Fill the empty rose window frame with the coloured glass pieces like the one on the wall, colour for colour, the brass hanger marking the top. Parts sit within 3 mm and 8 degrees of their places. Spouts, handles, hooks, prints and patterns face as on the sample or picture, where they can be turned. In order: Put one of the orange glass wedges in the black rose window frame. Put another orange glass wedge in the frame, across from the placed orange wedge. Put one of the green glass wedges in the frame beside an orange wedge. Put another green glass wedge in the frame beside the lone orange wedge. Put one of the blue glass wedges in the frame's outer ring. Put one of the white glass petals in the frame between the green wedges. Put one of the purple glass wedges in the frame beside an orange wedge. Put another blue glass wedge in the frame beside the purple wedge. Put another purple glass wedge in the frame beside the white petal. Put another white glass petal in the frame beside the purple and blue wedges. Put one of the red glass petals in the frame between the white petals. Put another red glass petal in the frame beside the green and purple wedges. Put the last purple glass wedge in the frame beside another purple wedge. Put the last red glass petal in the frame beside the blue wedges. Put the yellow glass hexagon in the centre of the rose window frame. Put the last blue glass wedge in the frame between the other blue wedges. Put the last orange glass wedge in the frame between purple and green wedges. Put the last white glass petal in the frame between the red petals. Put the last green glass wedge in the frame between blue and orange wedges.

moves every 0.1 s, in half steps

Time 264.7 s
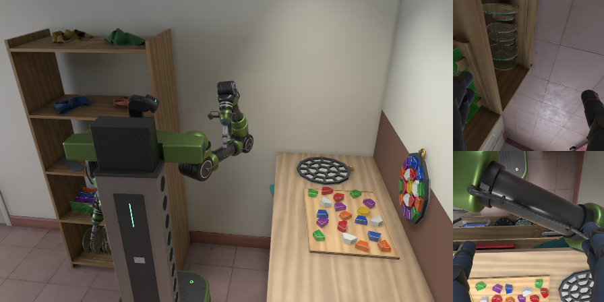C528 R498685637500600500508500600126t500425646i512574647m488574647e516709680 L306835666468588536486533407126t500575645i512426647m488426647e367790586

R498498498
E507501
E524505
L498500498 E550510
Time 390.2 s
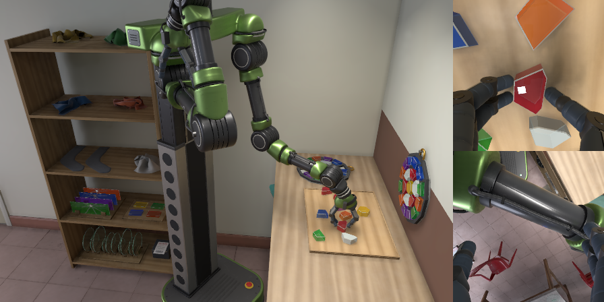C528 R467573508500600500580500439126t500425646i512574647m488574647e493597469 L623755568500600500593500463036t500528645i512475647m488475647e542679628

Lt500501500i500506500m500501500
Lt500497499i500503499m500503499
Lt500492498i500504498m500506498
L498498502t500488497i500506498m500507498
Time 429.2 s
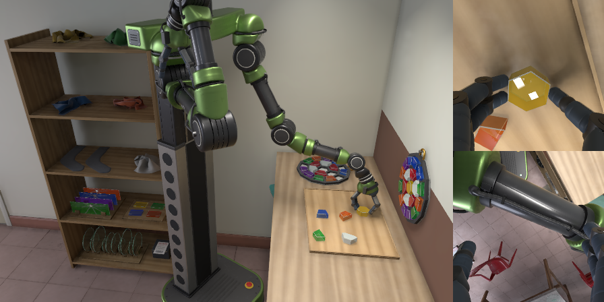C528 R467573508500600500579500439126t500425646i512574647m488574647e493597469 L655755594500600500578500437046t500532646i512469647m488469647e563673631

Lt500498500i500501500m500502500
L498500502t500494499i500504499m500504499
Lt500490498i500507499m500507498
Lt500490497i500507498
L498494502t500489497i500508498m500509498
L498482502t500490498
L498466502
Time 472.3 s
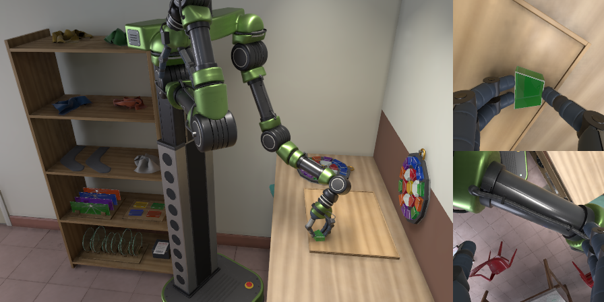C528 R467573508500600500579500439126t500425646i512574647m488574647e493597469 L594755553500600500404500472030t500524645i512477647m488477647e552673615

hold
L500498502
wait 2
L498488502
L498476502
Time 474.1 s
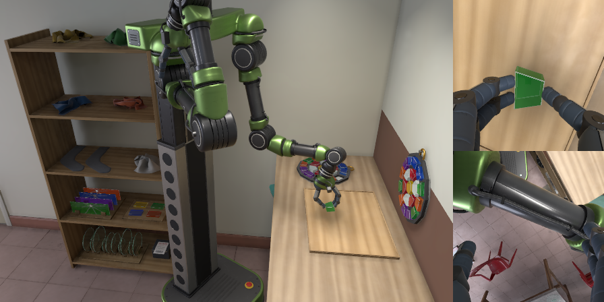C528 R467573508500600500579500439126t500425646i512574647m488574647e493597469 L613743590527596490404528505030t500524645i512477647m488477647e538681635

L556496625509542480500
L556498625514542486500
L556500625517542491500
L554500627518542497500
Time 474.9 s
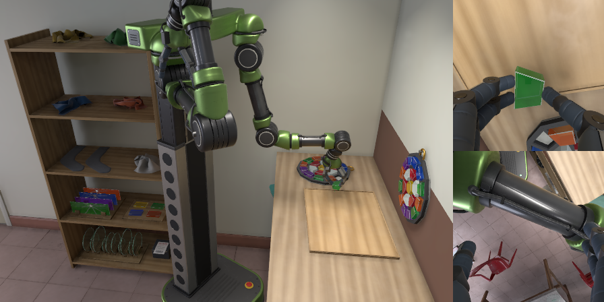C528 R468573508500600500579500439126t500425646i512574647m488574647e493597469 L632743634526596490421526556030t500524645i512477647m488477647e546679640

L552502627518536522500
L550504628516534524500
L550508626514530522500
L547512620511528520500
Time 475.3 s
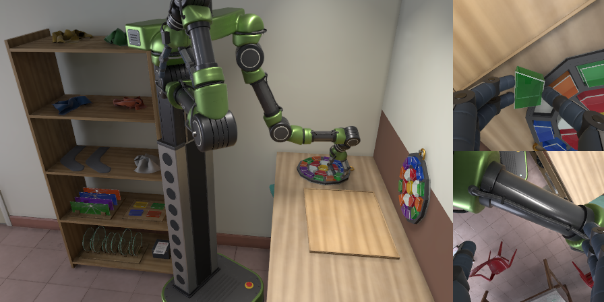C528 R468573508500600500579500439126t500425646i512574647m488574647e493597469 L641744657510599495433510573030t500524645i512477647m488477647e562674644

L540516601509522517500
L530518576508518515500
L517512544
hold
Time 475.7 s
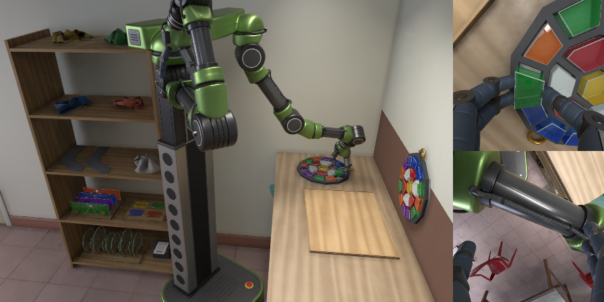C528 R468573508500600500579500439126t500425646i512574647m488574647e493597469 L647747672500600499441501581030t500524645i512477647m488477647e575667649

hold
L498498500
hold
hold
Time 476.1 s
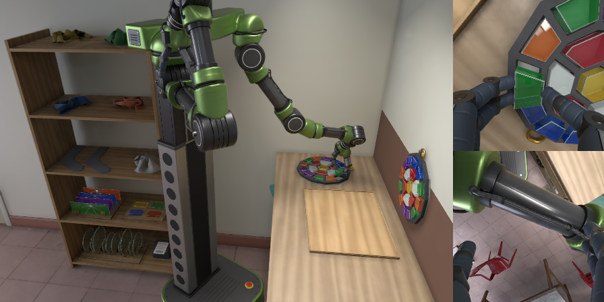C528 R468573508500600500579500439126t500425646i512574647m488574647e493597469 L647748672500600500441500581030t500524645i512477647m488477647e575666649

hold
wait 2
L496496499
hold
hold
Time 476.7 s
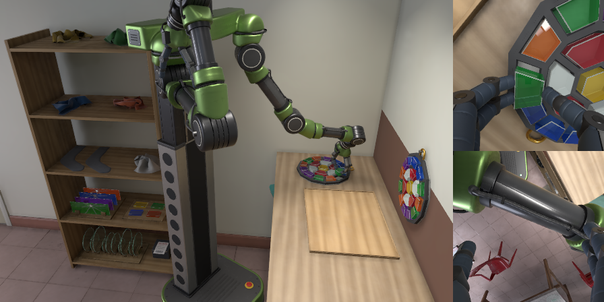C528 R468573508500600500580500439126t500425646i512574647m488574647e493597469 L647748672500600500441500581030t500524645i512477647m488477647e575667649

L498498500
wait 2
L498512500500502500500
L500524500500504500500
L500532500
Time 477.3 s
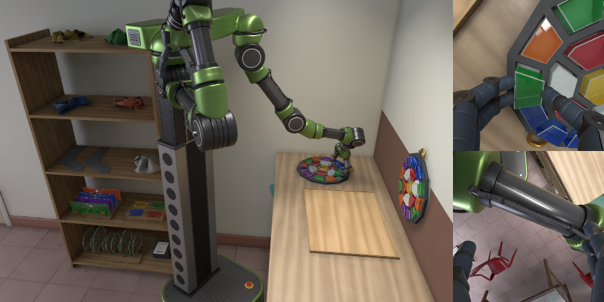C528 R468573508500600500579500439126t500425646i512574647m488574647e493597469 L647751672500600500442500582030t500524645i512477647m488477647e576666649

L500530502t500493498i500506498m500506498
L498524500t500498499i500502499m500502499
L498516500t500501500i500499500m500499500
Lt500502500i500498500m500498500
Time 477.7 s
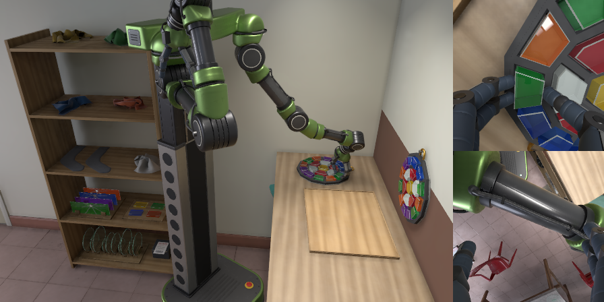C528 R468573508500600500579500439126t500425646i512574647m488574647e493597469 L648755672500600500443500582032t500525645i512476647m488476647e579664649

L500500498t500503500i500497500m500497500
hold
Lt500503500
Li500499500
Lt500502500
Lt500503500
hold
Lt500503501
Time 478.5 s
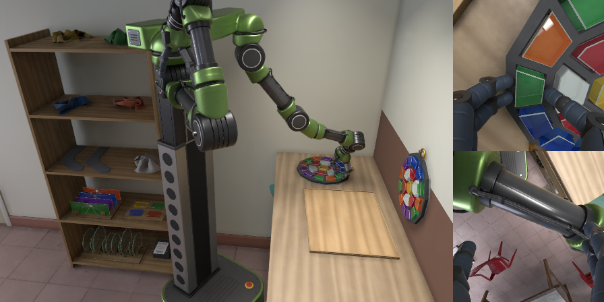C528 R468573508500600500579500439126t500425646i512574647m488574647e493597469 L648755671500600500443500582037t500527645i512473647m488474647e579664649

L496488501
L496468503
L487448506500502500500t500512501i500491500m500490500
L471438509500506500500t500517500i500483500m500482500
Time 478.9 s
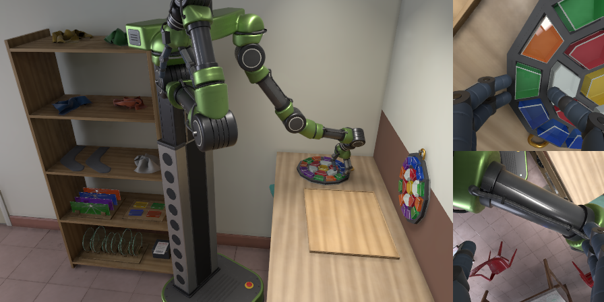C528 R468573508500600500580500439126t500425646i512574647m488574647e493597469 L647749672500600500443500582049t500535646i512469647m488469647e576666649

L445432513500512500500t500523500i500476500m500476500
L422424516500516500500t500525500i500473500m500473500
L404418519500518500500t500525500i500473500m500473500
L394416523500518500500t500520500i500481500m500481500
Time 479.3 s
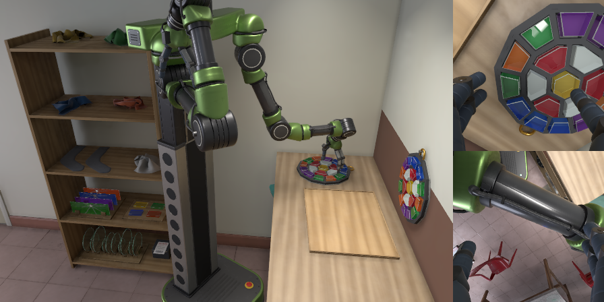C528 R468573508500600500579500439126t500425646i512574647m488574647e493597469 L633736675500600500451500587112t500565646i512437648m488436648e559675648

L392420523500518500500t500513499i500486499m500486499
L393424525500520502500t500507499m500492499
L402432521500518502500
L418444519500516502500t500501500m500499500
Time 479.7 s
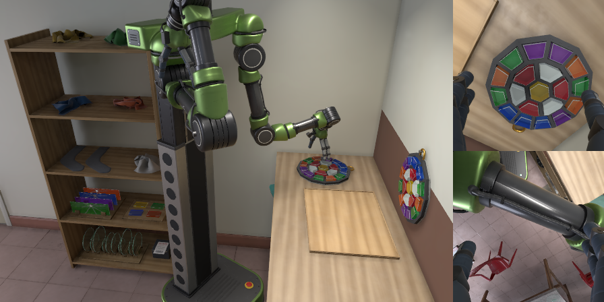C528 R467573508500600500579500439126t500425646i512574647m488574647e493597470 L615722679501600500462500592126t500575645i512427647m488426646e540681647

L443462513i500499500
L471482507500506500500
L488494504
hold
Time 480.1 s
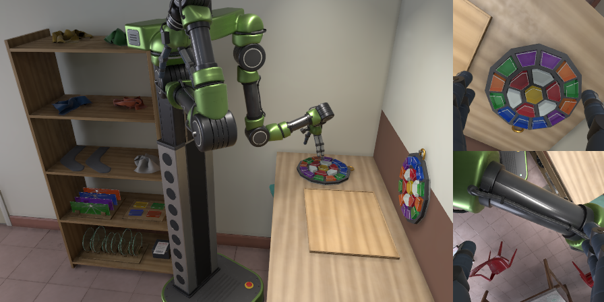C528 R467573508500600500579500439126t500425646i512574647m488574647e493597470 L610719680501600500465500594126t500575646i512426646m488426647e534682646

hold
hold
hold
hold
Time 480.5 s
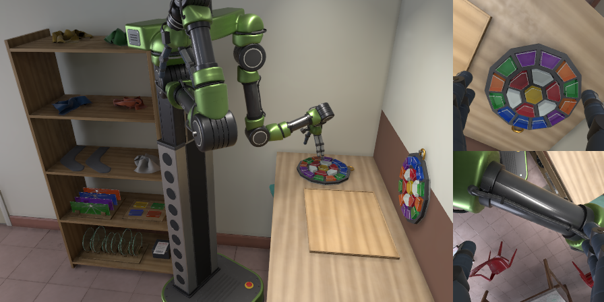C528 R468573508500600500580500439126t500425646i512574647m488574647e493597469 L610719680500600500465500594126t500575646i512426646m488426647e534682646

L498500502
hold
hold
hold
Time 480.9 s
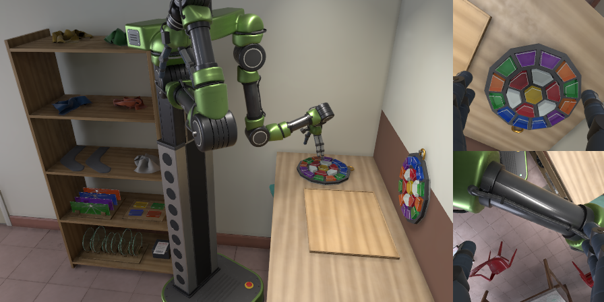C528 R468573508500600500579500439126t500425646i512574647m488574647e493597470 L610719680500600500465500594126t500575646i512426646m488426647e534682646

done
